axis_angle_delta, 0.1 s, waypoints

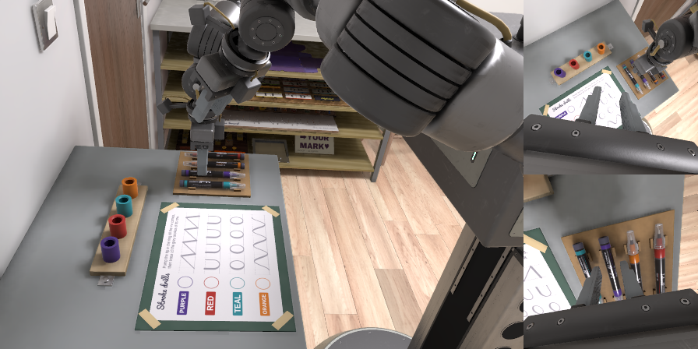R 556 -215 918, 0 0 -100, -7 -100 0, 30. L 551 -35 1147, 33 -38 -87, -75 -66 -1, 30. Base. Camera 573 623 1481, -15 -81 -57, -99 12 9

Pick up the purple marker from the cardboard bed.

right position: 0.0 0.0 -1.5; rotation: 0.59 -0.78 -0.19 0.1
left position: 0.0 0.0 0.0
base: 0.0 0.0 0.0
